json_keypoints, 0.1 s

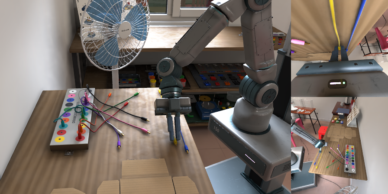R 487 85 17, 23 66 -71, -94 33 0, 8. Camera 869 646 545, -38 -78 -50, -90 43 2
{"arm": {"points": [459.0, 5.9, 102.2, 500.5, 80.6, 16.7, 473.7, 89.9, 16.6]}}

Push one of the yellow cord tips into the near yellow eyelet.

{"arm": {"points": [466.9, 4.4, 120.6, 503.7, 77.6, 32.3, 484.6, 83.5, 31.5]}}
